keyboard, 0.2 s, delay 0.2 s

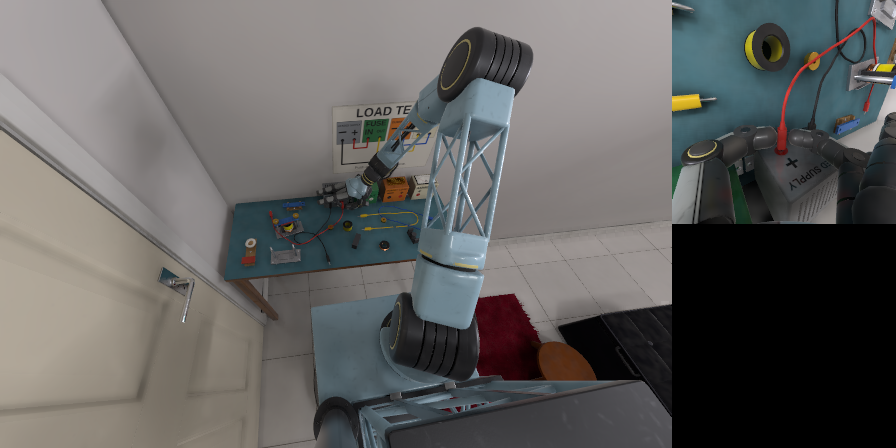R 28 831 661, -54 84 -8, -83 -55 -11, 13, tips 0 -20 157, 30 126 156, 0 16 159, -30 122 159. Camera 1667, 0 83 56, 100 0 0

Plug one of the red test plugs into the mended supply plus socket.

> f1
